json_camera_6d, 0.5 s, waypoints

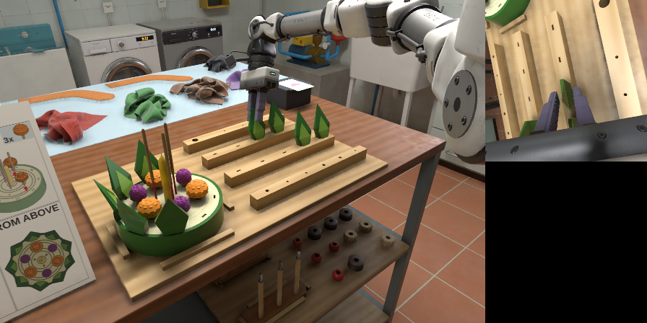R 32 -116 887, -10 99 4, -55 -9 83, 23. Base. Camera 1273, -3 -87 -50
{"arm": {"position": [0.032, -0.116, 0.887], "rotation": [-0.832, -0.063, -0.552, -0.546, -0.091, 0.833], "gripper": 0.023}, "base": [0.000, 0.000, 0.000]}

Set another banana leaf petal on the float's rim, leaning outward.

{"arm": {"position": [0.032, -0.108, 0.887], "rotation": [-0.830, -0.058, -0.555, -0.549, -0.089, 0.831], "gripper": 0.000}, "base": [-0.001, 0.000, 0.000]}
